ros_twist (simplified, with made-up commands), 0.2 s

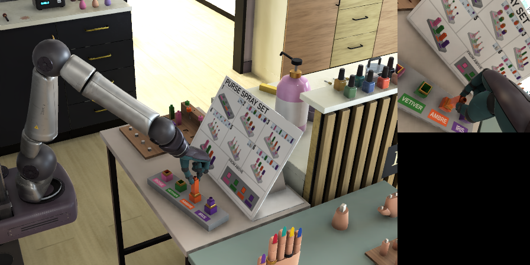R 488 -206 106, 1 -12 -99, 98 21 -1, 2, tips 15 35 124, 16 60 125, 7 45 63, -10 42 56, -22 42 52. Base. Camera -84 -1344 1033, 39 76 -51, 89 -45 1

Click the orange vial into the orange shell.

twist: {linear: {x: 0.001, y: -0.003, z: -0.063}, angular: {x: 0.03, y: -0.02, z: -0.01}}
gripper: {position: 0.000}
thumb: {thumb_x: 0.000, thumb_y: 0.000, thumb_z: 0.000}
index: {index_x: 0.000, index_y: 0.000, index_z: 0.000}
middle: {middle_x: 0.000, middle_y: 0.000, middle_z: 0.000}
ring: {ring_x: 0.000, ring_y: 0.000, ring_z: 0.000}
little: {little_x: 0.000, little_y: 0.000, little_z: 0.000}
cmd_vel: {linear: {x: 0.000, y: 0.000}, angular: {z: 0.00}}
